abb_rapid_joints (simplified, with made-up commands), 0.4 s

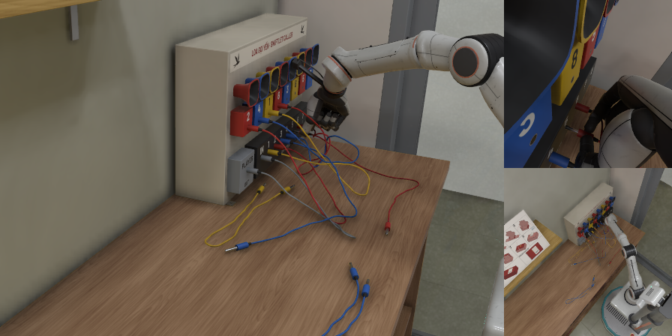R joints 29 44 65 -40 45 71, 775 -436 77, 36 9 -93, 7 -100 -7, 0, tips 24 51 155, 26 79 157, 9 64 89, -15 61 79, -31 60 72. Torso joints 425. Base. Camera 173 1243 684, 39 -84 -37, -90 -43 4
MoveAbsJ [28.9,44.2,65.3,-40.3,45.4,70.6], v10, fine, tool0;
g_MoveTo 0.0;
Set_thumb [24.4,51.3,154.9];
Set_index [25.9,78.6,157.1];
Set_middle [9.1,64.0,89.1];
Set_ring [-14.5,61.3,79.2];
Set_little [-31.5,59.5,71.9];
Set_torso [424.7];
Set_base [0.0,0.0,0.0];

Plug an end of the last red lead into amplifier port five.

MoveAbsJ [29.5,43.5,67.4,-37.4,39.5,71.7], v30, fine, tool0;
Set_thumb [25.4,62.8,149.9];
Set_index [27.9,67.6,151.1];
Set_middle [9.1,64.0,89.3];
Set_ring [-14.4,61.1,79.1];
Set_little [-30.5,59.5,72.8];
Set_base [0.1,0.0,0.0];
